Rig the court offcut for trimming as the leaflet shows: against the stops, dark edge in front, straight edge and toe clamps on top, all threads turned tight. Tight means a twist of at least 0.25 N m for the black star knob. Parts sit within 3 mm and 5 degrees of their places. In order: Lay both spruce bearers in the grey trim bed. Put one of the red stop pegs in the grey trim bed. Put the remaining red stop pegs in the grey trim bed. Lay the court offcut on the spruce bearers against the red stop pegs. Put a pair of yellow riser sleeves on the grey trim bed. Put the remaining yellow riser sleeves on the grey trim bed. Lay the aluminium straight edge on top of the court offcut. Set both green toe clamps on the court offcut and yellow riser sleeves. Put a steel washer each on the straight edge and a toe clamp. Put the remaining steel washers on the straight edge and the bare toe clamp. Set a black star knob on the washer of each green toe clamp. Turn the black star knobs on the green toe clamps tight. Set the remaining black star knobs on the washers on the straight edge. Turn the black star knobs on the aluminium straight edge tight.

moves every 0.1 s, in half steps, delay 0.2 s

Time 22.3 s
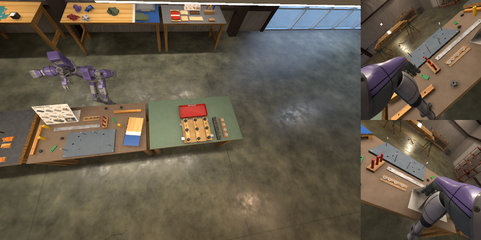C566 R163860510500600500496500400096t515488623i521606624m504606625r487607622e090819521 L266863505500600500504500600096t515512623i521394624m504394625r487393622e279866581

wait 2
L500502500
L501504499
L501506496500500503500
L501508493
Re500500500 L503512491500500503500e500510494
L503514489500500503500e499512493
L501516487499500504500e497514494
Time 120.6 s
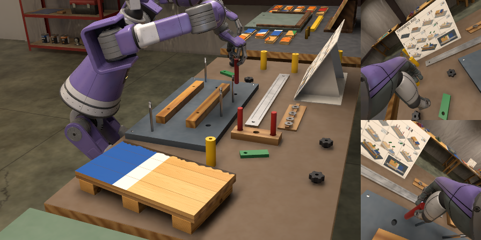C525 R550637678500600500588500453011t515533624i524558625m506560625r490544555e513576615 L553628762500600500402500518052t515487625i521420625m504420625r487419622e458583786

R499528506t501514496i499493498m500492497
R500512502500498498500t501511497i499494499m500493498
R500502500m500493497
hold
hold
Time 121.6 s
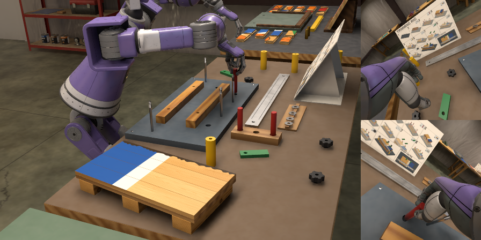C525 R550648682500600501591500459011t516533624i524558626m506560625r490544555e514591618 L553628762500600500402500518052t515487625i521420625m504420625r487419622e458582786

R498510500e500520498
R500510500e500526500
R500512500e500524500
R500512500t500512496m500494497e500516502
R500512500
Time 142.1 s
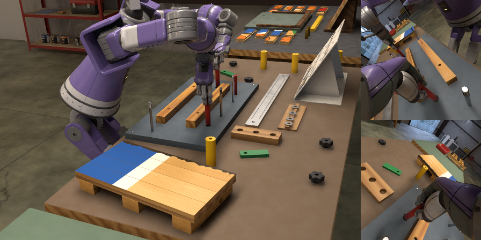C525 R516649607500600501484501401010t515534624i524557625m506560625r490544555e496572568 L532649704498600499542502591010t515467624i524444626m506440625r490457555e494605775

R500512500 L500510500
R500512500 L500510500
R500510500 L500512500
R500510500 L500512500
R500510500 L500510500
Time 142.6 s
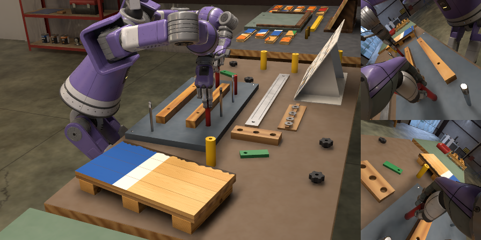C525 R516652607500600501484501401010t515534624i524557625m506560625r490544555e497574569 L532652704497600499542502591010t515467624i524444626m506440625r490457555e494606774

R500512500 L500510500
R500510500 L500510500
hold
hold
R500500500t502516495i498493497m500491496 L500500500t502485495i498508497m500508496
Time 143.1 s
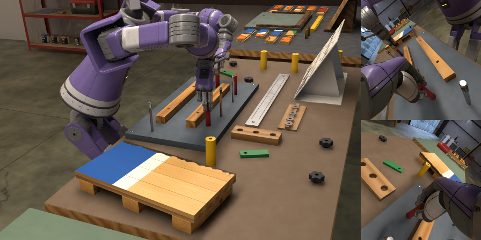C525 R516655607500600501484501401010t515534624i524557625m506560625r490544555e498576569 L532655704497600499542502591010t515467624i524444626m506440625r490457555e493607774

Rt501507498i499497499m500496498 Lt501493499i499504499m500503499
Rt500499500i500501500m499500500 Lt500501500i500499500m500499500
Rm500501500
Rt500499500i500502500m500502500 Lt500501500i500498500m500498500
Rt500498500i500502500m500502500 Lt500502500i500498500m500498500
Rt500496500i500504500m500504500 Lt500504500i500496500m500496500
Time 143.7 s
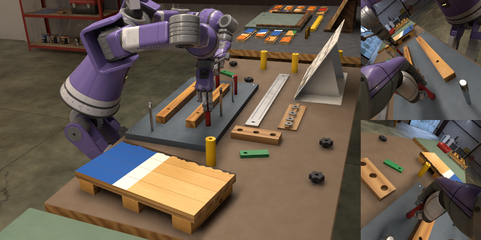C525 R516655607500600501484501401013t515532625i524558625m506562626r490544555e498576569 L532655704497600499542502591013t515469624i524442626m506439625r490457555e493607774

Rt500491500i500511500m500509500r500498504 Lt500509500i500488500m500491500r500502504
Rt500493500m500507500r500499505 Lt500507500m500493500r500503506
Rr500499505 Lt500504500r500502508
Rr500499506
Lr500500504
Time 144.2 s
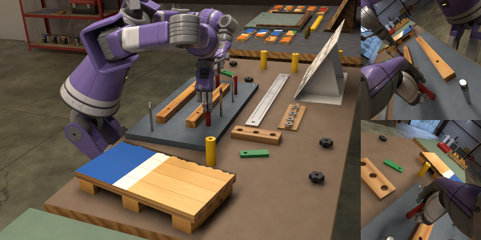C525 R516655607500600501484501401030t514524625i524568625m506570626r490542559e498576569 L532655704497600499542502591030t514476624i524432626m506431625r490459559e493607774

Rr500498504 Lr500500503
hold
hold
R500482500r500500501
R500460500
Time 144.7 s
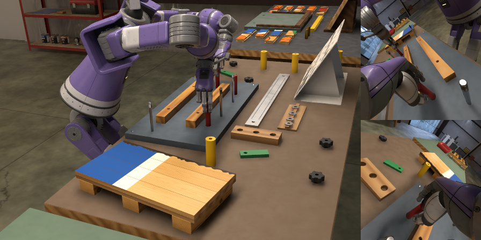C525 R516655607500600501484501401033t514523625i524570625m506571626r490540565e498576569 L532655704497600499542502591033t514477624i524429626m506430625r490460566e493607774

R500434500e480444500 L500500500
R500414500e471424502
R500404500e467430501
R500412500e470450498
R500430500e476464497
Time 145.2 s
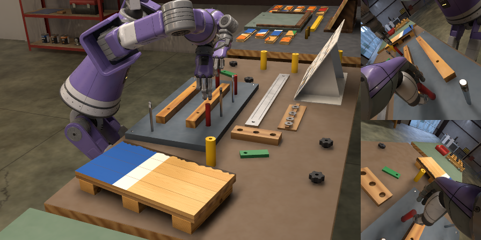C525 R516640607500600502484502401033t514523625i524570625m506571626r490540566e494566569 L532655704497600499542502591033t514477624i524429626m506430625r490460566e493607774

R500454500
R500476500
hold
hold
R500500500
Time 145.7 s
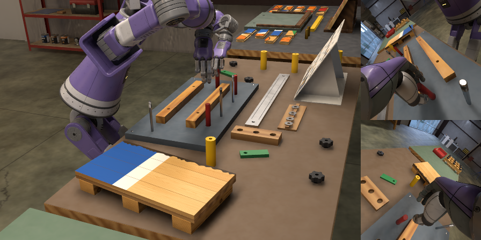C525 R516626607500600502484502401033t514523625i524570625m506571626r490540566e488557568 L532655704497600499542502591033t514477624i524429626m506430625r490459566e493607774

hold
R500502502502502500500
R498506510508504502500
R496514520515506505500
R493520531523510507500e501506496
R491522543531516509500e501510494
R488522557539520510500e502516490
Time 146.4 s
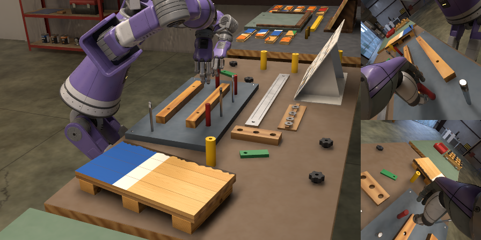C525 R515628610497600509480508402033t514523625i524570625m506571626r490540566e489558568 L532655704497600499542502591033t514477624i524429626m506430625r490459566e493607774

R489522569547526512500e503522488
R493516582554532516500e503526486
R499506592560540517500e503532484
R507490602564546518500e502534482
R522474607569556521500e500534482
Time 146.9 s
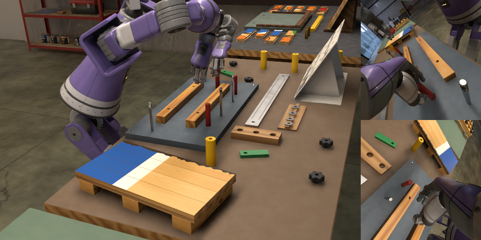C525 R513633629494587548456541420033t514523625i524570625m506571626r490540566e490563566 L532655704497600499542502591033t514477624i524429626m506430625r490459566e493607774

R541458605573564524500e500538482
R564442593572572526500e498542479
R590428576573580530500e495544476
R618418552574588534500e494546478
R639420517572594538500e492548478
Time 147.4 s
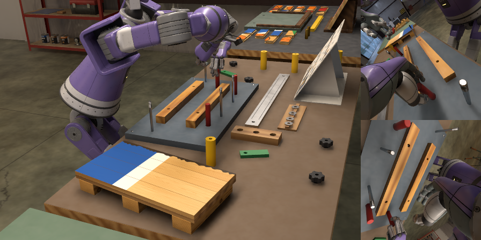C525 R524621657521545587418557491033t514523625i524570625m506571626r490540566e490572562 L532655704497600499542502591033t514477624i524429626m506430625r490459566e493607774

R650422487571594540500e492544478
R637422470569584533500e490534481
R608432466556568524500e494528489
R588444463544560522500e497522493
R579462456538556524500e495516493
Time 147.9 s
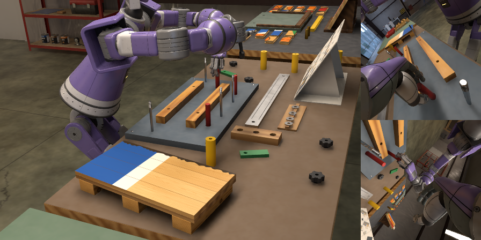C525 R561599657576511564435508576033t514523625i524570625m506571626r490540566e489582557 L532655704497600499542502591033t514477624i524429626m506430625r490459566e493606774

R571484446531554529500e495518493
R559512443521550535500
R547532443514548542500e497520493 Le500502500
R530546447507540544500e497518495
R510562455504532550500e497518495
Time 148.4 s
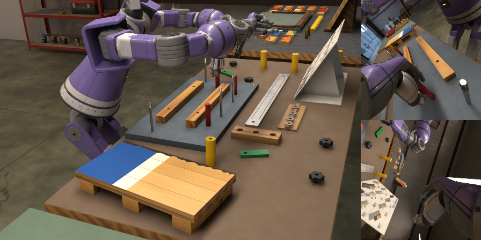C525 R581595643594523525482473594033t514523625i524570625m506571626r490540566e488586556 L532655704497600499542502591033t514477624i524429626m506430625r490460566e493607774

R500570461502528558500e502516500
R494578470505528564500e509520506
R492578478510528570500e519518516
R491572486512528568500e524522521
R485556493511526562500e522520521
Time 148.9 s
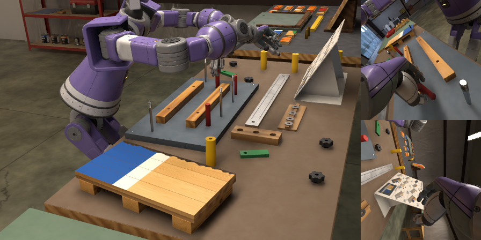C525 R582615632574567502524471593033t514523625i524570625m506571626r490540566e488590556 L532655704497600499542502591033t514477624i524429626m506430625r490459566e493607774

R477556495509524561500e522524521
R472544498507520553500e520520521
R469538502506516548500e515518517
R469528502505514542500e513514515
R473522502505510534500e512514513
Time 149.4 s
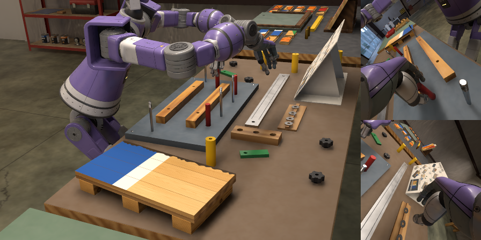C525 R574630630529596498555485582033t514523625i524570625m506571626r490540566e494596561 L532655704497600499542502591033t514477624i524429626m506430625r490459566e493607774

R477518503502508527500e508512510
R481512504502506521500e505508507
R487508503501504515500
R494504501500502508500
hold
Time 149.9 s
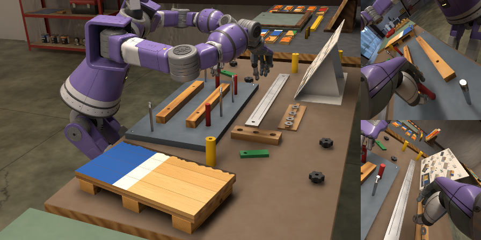C525 R567635631502600500564499577033t514523625i524570625m506571626r490540566e496599564 L532655704497600499542502591033t514477624i524429626m506430625r490459566e493607774

hold
R483496515498490502500 L500478500
R464494533493480503500 L503454497500498500500
R442490553487468505500 L514436484504492499500e518480492
R426488568484458509500 L531434470511482496500
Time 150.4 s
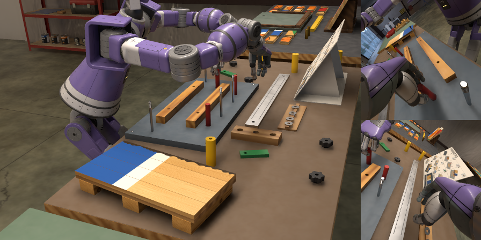C525 R564635633499600499560502580033t514523625i524570625m506571626r490540566e497599564 L533652704497600499541502591033t514477624i524429626m506430625r490460566e494606774

R415488580482452508500 L556452447520468494500
R411492583480452508500 L579476427524456493500
R409502583480452508500e535480557 L589494417528450494500
R409510581478450506500e535482565 L592502415529450496500
R412520579479452502500e534488571 L592508415529450498500
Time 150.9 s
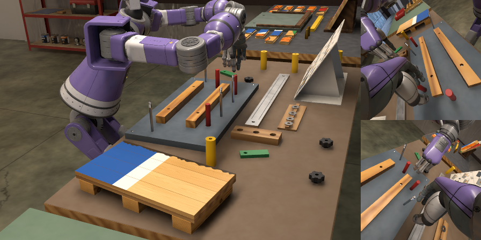C525 R543632651497598481525519595033t514523625i524570625m506571626r490540566e503595573 L546640692499599514516486598033t514477624i524429626m506430625r490460566e505604766

R409528583480452500500e532494578 L594514414531450498500
R412534579480454500500e530498582 L588522421529452500500
R410534579480452498500e527498596 L583522426526456502500
R415534574482456498500e520500596 L565520446520466500500
R422534567484460499500 L545512463515476499500
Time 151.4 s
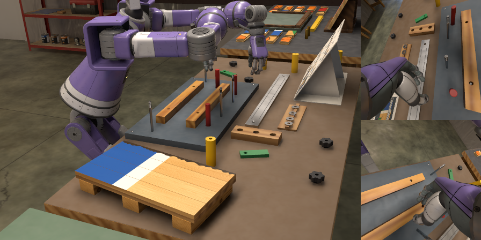C525 R520639671509593464483537591033t514523625i524570625m506571626r490540566e511592592 L569643672487592537475461589033t514477624i524429626m506430625r490459566e525600736

R448538544490474500500 L524508483508486500500
R475534521496488499500 L509504494
R492522507
R500508502500498500500
hold
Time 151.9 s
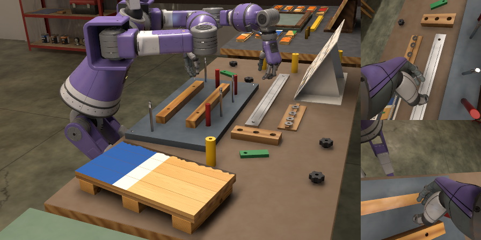C525 R506648683520588458462547580033t514523625i524570625m506571626r490540566e514594611 L577645665480588543462453580033t514477624i524429626m506430625r490459566e530598718

hold
Lt501499500
Lt515494500i500491500m501495501r500501501
Lt541474492i502465496m501479505r500500518
Lt551455477i502443484m500448498r497477546
Lt536441461i502444476m498434484r494426548
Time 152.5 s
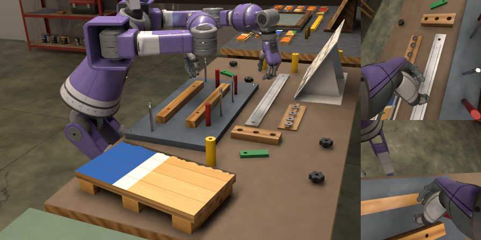C525 R506648683520588458462547580033t514523625i524570625m506571626r490540566e515595612 L577645665480588543462453580033t518476625i524428626m506429626r490460566e530598719

Lt502440455i501462476m498446478r493399514
Lt488460469m498472483r496419486
Lt490482486i500496496m499487489r499471486
Lt495496498i499509507m500498497r500496496
Lt501502502i497530514m500517509r501511507
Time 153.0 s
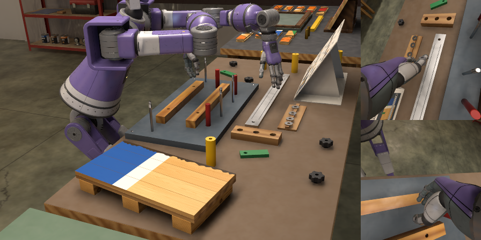C525 R506648683520588458462547580033t514523625i524570625m506571626r490540566e515595612 L577645665480588543462453580030t563402578i527359600m505355610r483366608e530598719

Lt504505503i497549509m500545513r502530510
Lt505506504i497546499m500554504r503549505
Lt505505503i499530491m500543494r503547495
Lm500522493r502527493
Lm500508496
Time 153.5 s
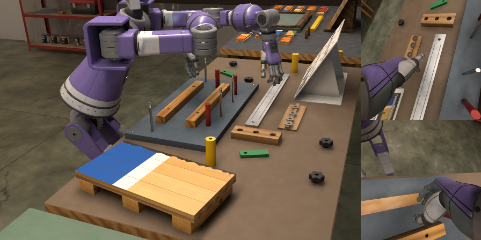C525 R506648683520588458462547580033t514523625i524570625m506571626r490540566e515595612 L577645665480588543462453580000t561402578i524407612m504394619r485393615e530598719

Lm500503499r500503498
Rt501501500
Rt515506500i501511501m500505501r500500501
Rt540525493i502533497m500526504r500499515
Rt550544477i502554486m500550499r497525547
Rt537559461i502558474m498570479r493577547
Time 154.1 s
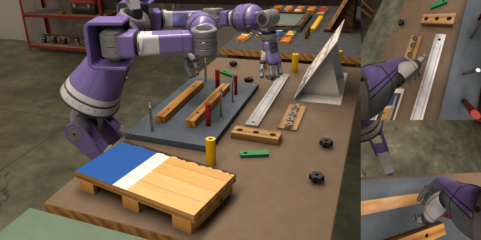C525 R506648683520588458462547580033t518524625i524573626m506572626r490540566e515595612 L577645665480588543462453580000t564404580i523419605m505416611r487422606e530598719

Rt503560455i500536479m498555474r493598518
Rt490540469i500516487m498531478r496577488
Rt489519485i500506493m499506495r499536480
Rt494506495i500496502m500495504r500512489
Rt500499501i498473512m500477514r500495503
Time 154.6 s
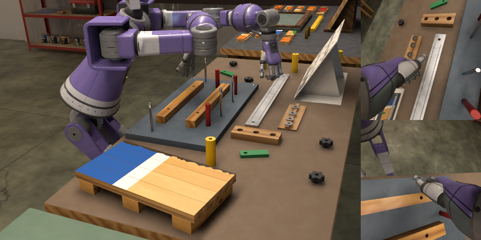C525 R506648683520588458462547580031t563598578i526638602m505650606r483631609e515595612 L577645665480588543462453580000t564404580i523419605m505416611r487422606e530598719

Rt504495504i497451510m500455513r502468514
Rt505493505i498455501m500446502r503448510
Rt505494504i499468492m500459493r503450500
Rt503497502
Rm500493496
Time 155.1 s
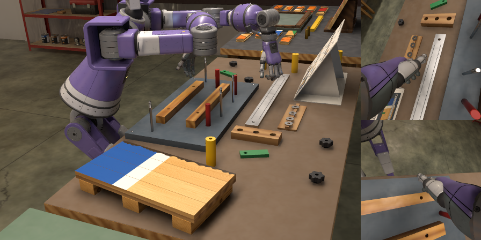C525 R506648683520588458462547580000t561599578i524594611m504605620r485610614e515595612 L577645665480588543462453580000t564404580i523419605m505416611r487422606e530598719

Rr500495497
B500500499
B500497492
B500491480
B499485464
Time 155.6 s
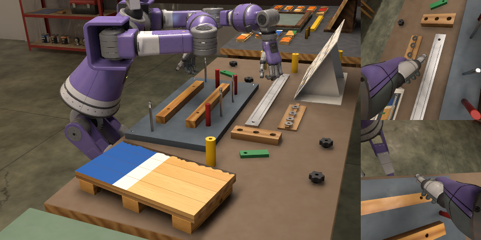C525 R506648683520588458462547580000t564596580i523580604m504584611r486579606e514595612 L577645665480588543463453580000t564404580i523419605m505416611r487422606e530598719

B499479450
B499474439
B499471432
B499470428
B498468424
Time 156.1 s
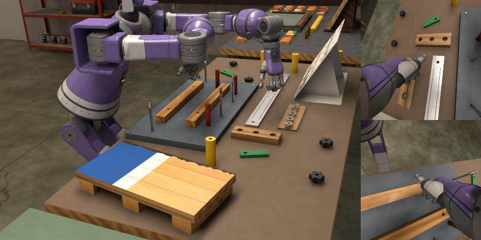C525 R506648660513588455476547585000t564596580i523580604m504584611r486579606e504595592 L573645631487588545476453585000t564404580i523419605m505416611r487422606e535598695

B498469426
B498472432
B499475439
B499480451
B500485464
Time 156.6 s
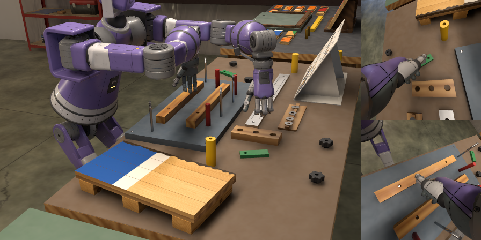C525 R497648624501588453499547588000t564596580i523580604m504584611r486579606e478595559 L554645579500588547499453588000t564404580i523419605m505416611r487422606e534598651

B500491479
B501496490
B502496489
B505492476
B508485460
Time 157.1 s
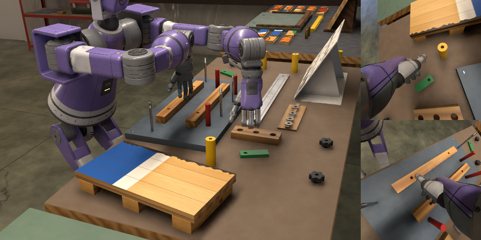C525 R492648612496588453507547588000t564596580i523580604m504584611r486579606e464595546 L544645561504588547508453588000t564404580i523419605m505416611r487422606e531598631

B511480447
B513475436
B515473428
B515471425
B515471425
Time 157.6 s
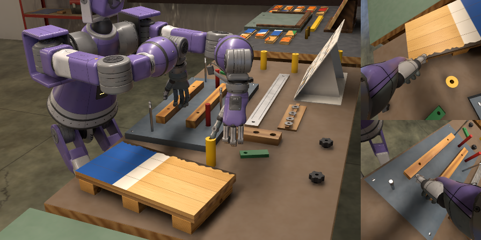C525 R485648588488588455523547585000t564596580i523580604m504584611r486579606e448595531 L527645530512588545523453585000t564404580i523419605m505416611r487422606e527598605

B514473428
B513475433
B511479443
B509483454
B506488467
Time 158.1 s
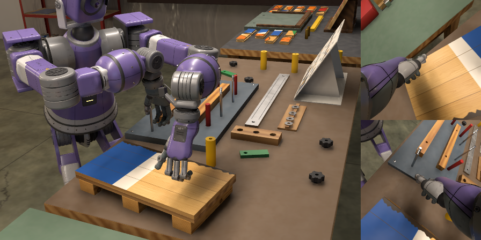C525 R465648556477588460544547577000t564596580i523580604m504584611r486579606e415595510 L491645488524588541544453576000t564404580i523419605m505416611r487422606e510598561

B503494483
hold
hold
hold
hold
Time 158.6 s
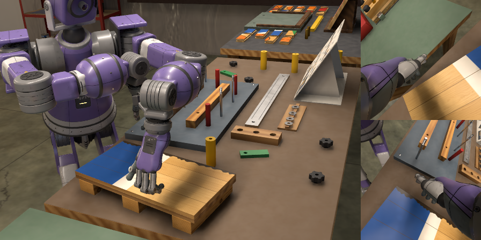C525 R458648548474588461550547573000t564596580i523580604m504584611r486579606e400595505 L478645478527588539550453573000t564404580i523419605m505416611r487422606e500598545

R498502500 L498504498
R500516500 L498522500
R500530500 L498540500
R498536498500502500500 L498548500
R498530498 L498542498
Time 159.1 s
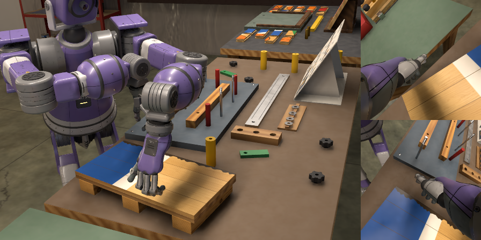C525 R458650548474588461550547573000t564596580i523580604m504584611r486579606e401595505 L478648478527588539550453573000t564404580i523419605m505416611r487422606e501599546

R498518500 L498528500500502500500
hold
hold
hold
R502520500 L502518500
R503538503e503534505 L504536501
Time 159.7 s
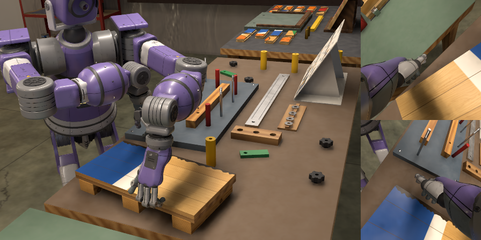C525 R458655548473588462550547573000t564596580i523580604m504584611r486579606e400599505 L478655478527588539551453572000t564404580i523419605m505416611r487422606e500603546

R503548503e500554508 L506548501500498500500
R502550500e496562509 L504550501
R500548498e494558509 L502548502
R497546495e491546506 L501546504
R492528488 L508528512
